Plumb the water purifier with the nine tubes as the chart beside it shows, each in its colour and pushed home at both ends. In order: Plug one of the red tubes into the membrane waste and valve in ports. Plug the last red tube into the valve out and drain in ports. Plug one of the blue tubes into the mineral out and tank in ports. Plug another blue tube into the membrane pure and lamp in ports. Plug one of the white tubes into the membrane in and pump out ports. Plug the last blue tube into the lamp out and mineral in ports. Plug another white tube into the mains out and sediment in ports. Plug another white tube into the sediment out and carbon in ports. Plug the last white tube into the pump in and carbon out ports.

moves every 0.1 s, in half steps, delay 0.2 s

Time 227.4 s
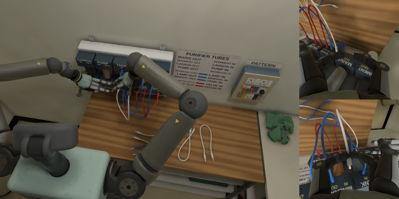C556 R479736421477597512403476508000t500490629i523577645m500507631r477577645e541665351 L427762440549587511414546521018t500518629i523398629m500483631r477399630e334678391

R419454507498506500500 L416486442493500486500e406536433
R406470511498506500500 L416486444495500487500e409554428
R402498510500506500500 L416488444494498489500e414558421
R409532514500506502500 L418488444492498488500
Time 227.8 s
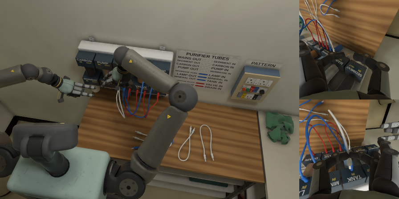C556 R464727423478597512403476511000t500490629i523577645m500507631r477577645e532660355 L409758427558581507419556518018t500518629i523398629m500483631r477399630e312684377

R425556519500506502500 L420486442492500488500
R451560541500504502500 L420486442494500489500
R473548570500502502500 L420486442494500489500
R493530574 L433488451494500489500
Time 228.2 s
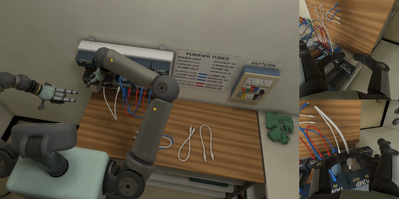C556 R445736427478597512404477515000t500490629i523577645m500507631r477577645e518662365 L391756415566575505425564515018t500518629i523398629m500483631r477399630e294697357

R505512556 L452492465495500493500
R510500533502502500500 L472494480496500497500
R508498512 L490494490
R506498501
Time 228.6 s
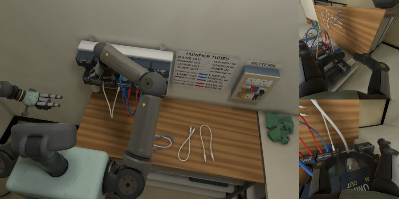C556 R443741442478597512404476516000t500490629i523577645m500507631r477577645e508667373 L377754406571570503430571513018t500518629i523398629m500483631r477399630e287712340

hold
L500500498
hold
hold
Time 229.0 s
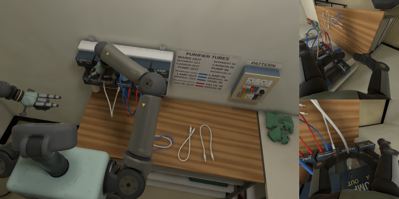C556 R444741443478597512404476517000t500490629i523577645m500507631r477577645e507668374 L377754405571570502430571512018t500518629i523398629m500483631r477399630e286713339

R503498496
hold
R507498495 L507498497
L507498497
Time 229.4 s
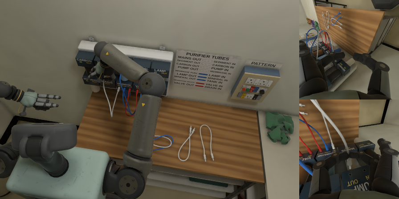C556 R444741443478597513404476517000t500490629i523577645m500507631r477577645e507668374 L376754405571570502430571512018t500518629i523398629m500483631r477399630e286713338

hold
hold
R506492509e484494501
R510486520
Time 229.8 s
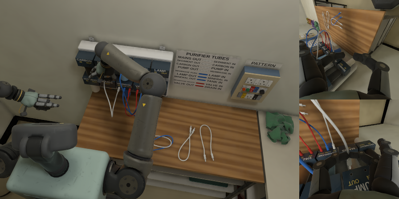C556 R444741443478597513404476517000t500490629i523577645m500507631r477577645e507668373 L377754405571570502430571512018t500518629i523398629m500483631r477399630e286713339

R508488520
R505498513
R504502509
R505502507500498500500
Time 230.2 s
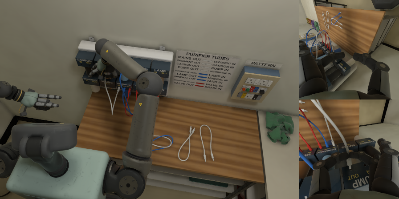C556 R445740447478597512404476517000t500490629i523577645m500507631r477577645e504667374 L377754405571570502430571512018t500518629i523398629m500483631r477399630e286713339

R507492508502492498500
R507484508504486499500t500517487i500499500m500472477r500499500
R507482508t500516489m500473479
R505484513502496500500t500518486m500471475
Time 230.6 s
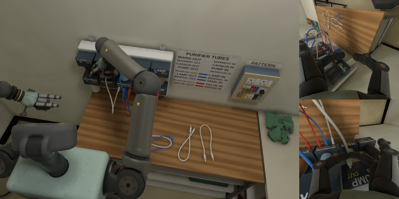C556 R446739449478597512404477512000t500490629i523577645m500507631r477577645e502667374 L377754405571570502430571512018t500518629i523398629m500483631r477399630e286713339

R507488518t500521484i500501500m500469471r500501500
R503490513t500521483
hold
R506490511
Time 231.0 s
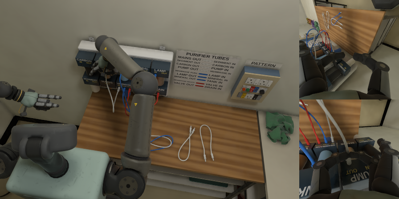C556 R446738450478597511403477509000t500489629i523577645m500506632r477577645e500667374 L377754405571570502430571512018t500518629i523398629m500483631r477399630e286713339

hold
hold
hold
R507490516
R508486520
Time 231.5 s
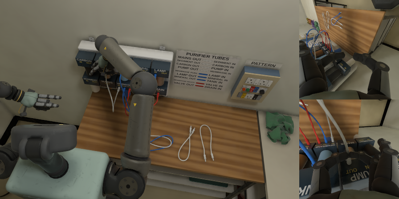C556 R446738450478597511403477509000t500489629i523577645m500506632r477577646e499667374 L377754405571570502430571512018t500518629i523398629m500483631r477399630e287712339

R509486524
R509488524
R509490524
R511494527
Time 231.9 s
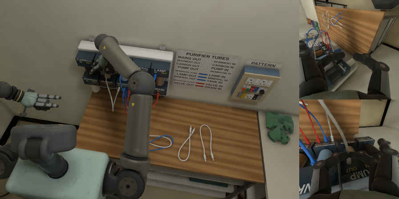C556 R446737451478597510403477509000t500490630i523577645m500506632r477577646e497667375 L377754405571570502430571512018t500518629i523398629m500483631r477399630e287712339

R510498531
R510500533
hold
R510498529
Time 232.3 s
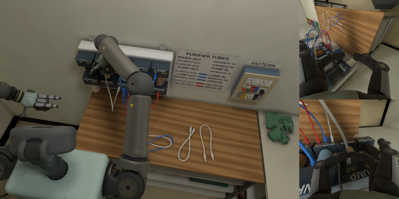C556 R446737451477597510403476510000t500490630i523577645m500506632r477577646e496668376 L377753404571570503430571513018t500518629i523398629m500483631r477399630e287712339

R508500512
R505500495
R504500493
R502500492
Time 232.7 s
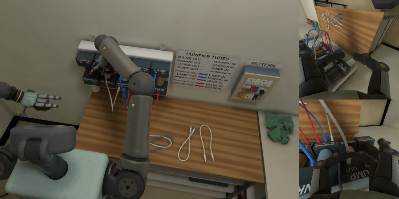C556 R446738451478597512403477510000t500490630i523577645m500506632r477577646e498667375 L377754405571570502430571512018t500518629i523398629m500483631r477399630e287712339

hold
hold
hold
hold
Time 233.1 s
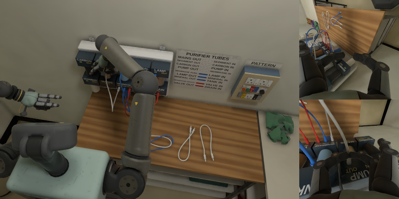C556 R446738451478597512403477509000t500490629i523577645m500507632r477577646e500667375 L377754405571570502430571512018t500518629i523398629m500483631r477399630e286713339

R503498495
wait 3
Rt500520484i500502499m500469472r500501499
Rt500512490i500510495m500480483r500510495
Rt500500497i500514492m500498495r500518490
Rt500494500i500518489m500508499r500518488
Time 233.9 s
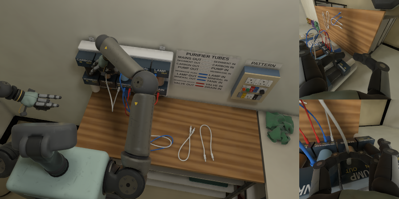C556 R446738451478597512403476509000t500490629i523578645m500507632r477577645e500667374 L377754405571570502430571512018t500518629i523398629m500483631r477399630e286713339

Rt500494500i500515489m500508499r500515489
Rt500494500i500512491m500508500r500508493
Rt500497500m500504500r500507494
R500498498t500499500m500501500
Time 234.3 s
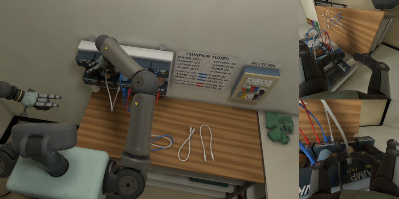C556 R447738451478597512403476509008t500486629i523596635m500512630r477596635e501667374 L377754405571570502430571512018t500518629i523398629m500483631r477399630e286713339

R501490494t500498500m500501500
R507468485
R514444474
R518424465 L503496495
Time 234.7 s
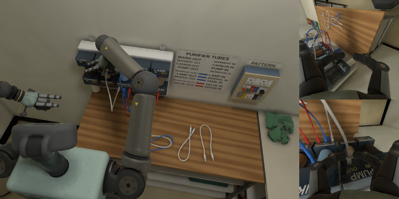C556 R447737451478597512403476509015t500483628i523603629m500516630r477602630e501666374 L377754405571570502430571512018t500518629i523398629m500483631r477399630e286713339

R526420456
R536434444500500502500
R550462435501502504500
R562494429501504504500e599498455
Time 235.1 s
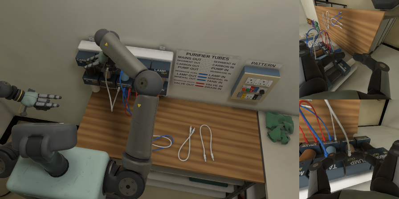C556 R450722444477597513403476509017t500482628i523603629m500516630r477602629e504658368 L377754405571570502430571512018t500518629i523398629m500483631r477399630e286713339

R569518426501504506500e606512453
R568524428503502507500
R566526428503502507500
R564528428501504506500
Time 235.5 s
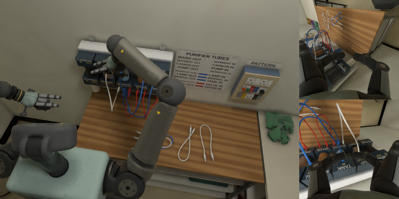C556 R462720429474596514404473511017t500482628i523603629m500516630r477602629e526657357 L377754405571570502430571512018t500518629i523398629m500483631r477399630e286713339

R566528428501504506500
R569528426501504506500
R566526428501504506500e570538429
R566526428501504504500
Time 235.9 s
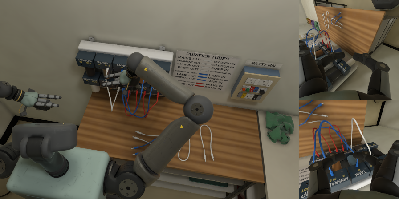C556 R477726414470594517406468512017t500482628i523603629m500516630r477602629e547665344 L377754405571570502430571512018t500518629i523398629m500483631r477399630e286713339

R561524433501502504500
R545518450501502504500
R529512469
R513504486
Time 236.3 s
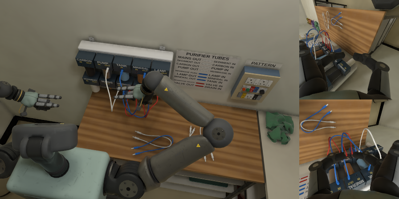C556 R491732399467592520408464514017t500482628i523603629m500516630r477602629e562675328 L377754405571570502430571512018t500518629i523398629m500483631r477399630e286713339

R503500495
hold
hold
hold
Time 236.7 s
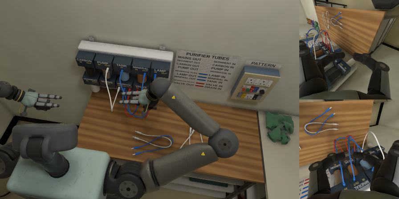C556 R495734395466592520408463515017t500482628i523603629m500516630r477602629e566679323 L377754405571570502430571512018t500518629i523398629m500483631r477399630e286712339

hold
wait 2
R498500500
hold
hold
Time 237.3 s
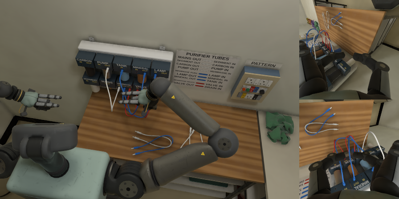C556 R495734395466592520408463515017t500482628i523603629m500516630r477602629e565679323 L377754405571570502430571512018t500518629i523398629m500483631r477399630e286713339

hold
R511508496502490500500
R524518493504480501500
R537526491504472501500
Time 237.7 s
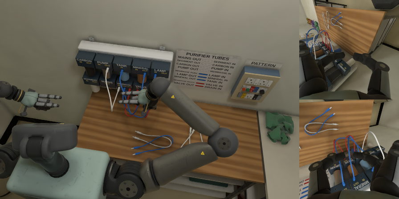C556 R494734396466592520408463514017t500482628i523603629m500516630r477602629e565679323 L377754405571570502430571512018t500518629i523398629m500483631r477399630e286713339

R543534491504466501500
R545536491506464501500
R545534489506464499500
R543534489506462499500e504510493
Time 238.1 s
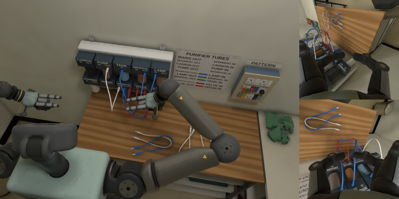C556 R502741394461591514408462492017t500482628i523603629m500516630r477602629e568684320 L377754405571570502430571512018t500518629i523398629m500483631r477399630e286713339

R543534491506462499500
R543534491506464499500
R543534491506464499500
R543536491506462499500
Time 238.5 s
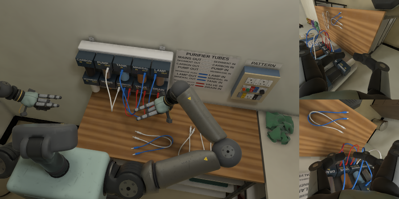C556 R512748392458590507414462464017t500482628i523603629m500516630r477602629e570688318 L377754405571570502430571512018t500518629i523398629m500483631r477399630e286713339

R543534491504462499500
R543534491504462499500
R541534490506464499500
R543534491506464499500
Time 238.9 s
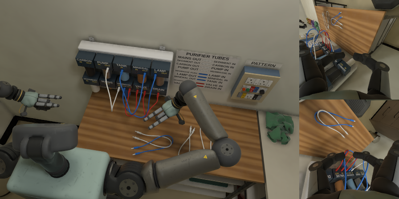C556 R521756391457590498428464440017t500482628i523603629m500516630r477602629e570690319 L377754405571570502430571512018t500518629i523398629m500483631r477399630e286713339

R543534491506462499500e492490521
R543536491506462501500
R543534491506462501500
R541534488506462499500
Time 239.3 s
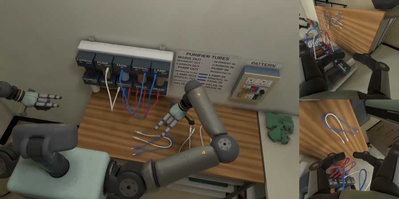C556 R531764389458590490448467421017t500482628i523603629m500516630r477602629e569690322 L377754405571570502430571512018t500518629i523398629m500483631r477399630e286713339

R541534490506462499500
R541534490506464499500
R543536491506464499500
R543534491506462499500
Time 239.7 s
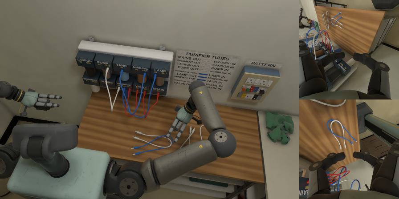C556 R540772387461590482473470408017t500482628i523603629m500516630r477602629e568689327 L377754405571570502430571512018t500518629i523398629m500483631r477399630e286713339

R541534490506462499500
R541534490506462499500e488494528
R541534488504462499500
R541534490506464499500
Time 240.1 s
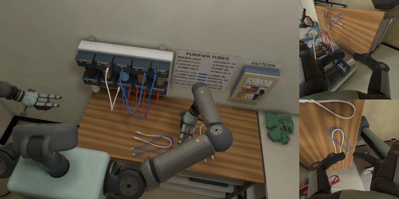C556 R550780385467591476500475403017t500482628i523603629m500516630r477602629e566689332 L377754405571570502430571512018t500518629i523398629m500483631r477399630e286713339

R541534490506464499500
R541534488506464499500
R541534490506462499500
R541534490506462499500
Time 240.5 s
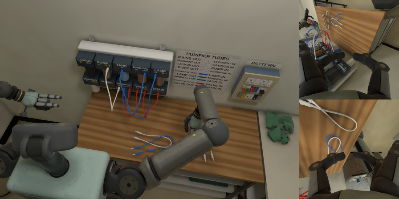C556 R559788384474592472527479406017t500482628i523603629m500516630r477602629e564689337 L377754405571570502430571512018t500518629i523398629m500483631r477399630e286713339

R541532490506464501500
R541534488506464499500
R541534488506464499500
R541534488506462499500
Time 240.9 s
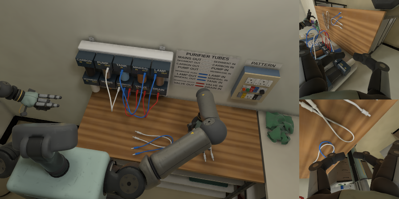C556 R569796382482594470553483417017t500482628i523603629m500516630r477602629e563692340 L377754405571570502430571512018t500518629i523398629m500483631r477399630e286713339

R541534490506462499500
R541534490506464499500
R541534488506464499500
R541532488506464501500e508528493
